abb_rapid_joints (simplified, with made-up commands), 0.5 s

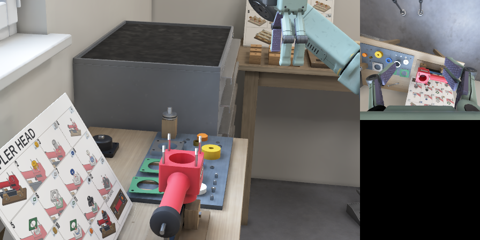R joints 41 119 -50 105 -48 115 -95, 531 133 365, 0 0 -100, 1 100 0, 106. Torso joints 599. Base. Camera 869 1217 628, -11 -93 -34, -99 11 3
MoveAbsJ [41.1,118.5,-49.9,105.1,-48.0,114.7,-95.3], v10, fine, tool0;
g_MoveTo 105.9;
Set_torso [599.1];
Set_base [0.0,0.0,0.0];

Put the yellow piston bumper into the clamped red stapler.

MoveAbsJ [62.4,111.2,-53.3,114.8,-53.2,110.9,-109.2], v300, fine, tool0;
g_MoveTo 66.7;
Set_base [0.0,-0.1,0.0];
